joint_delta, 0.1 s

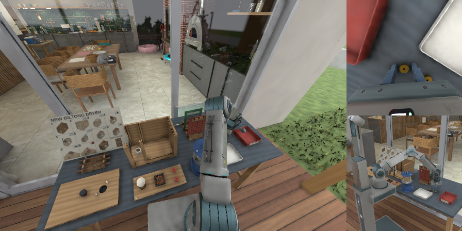R joints 19 61 -34 82 40 49 -108, 526 -377 15, 0 0 -100, -68 73 0, 42. Torso joints 498. Base. Camera 7 135 758, 75 -14 -65, -18 -98 0

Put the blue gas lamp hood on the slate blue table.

R498495497501499504506500 B500500500
